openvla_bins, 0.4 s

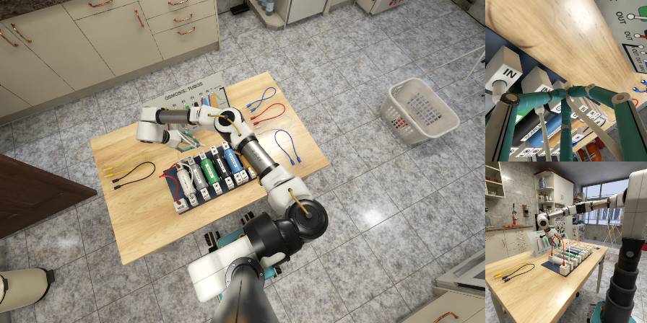R -231 -85 1121, 50 9 86, 61 -74 -28, 2, tips 0 -6 200, 9 4 201, -6 4 201. Base. Camera 1122, 0 -36 -93

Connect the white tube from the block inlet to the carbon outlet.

90 153 91 91 104 80 35 128 128 128 128 128 128 128 128 128 128 128 128
